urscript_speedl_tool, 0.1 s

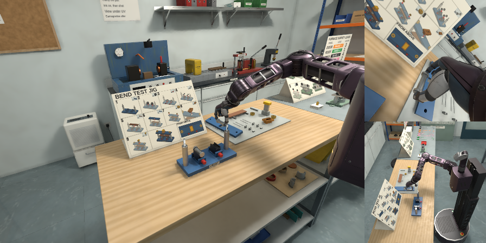R 166 374 766, 0 100 0, -48 0 88, 34, tips 12 6 104, 13 68 105, 5 38 53, -9 35 48, -18 34 43. Base. Camera 472, -3 43 90, 100 6 0

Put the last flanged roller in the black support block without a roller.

speedl(in_tool([0.189, -0.108, -0.036, 0.00, 0.00, 0.00]), a=5)
rq_move(194)
set_thumb([0.000, 0.000, 0.000])
set_index([0.000, 0.000, 0.000])
set_middle([0.000, 0.000, 0.000])
set_ring([0.000, 0.000, 0.000])
set_little([0.000, 0.000, 0.000])
set_base([0.000, 0.000, 0.00])
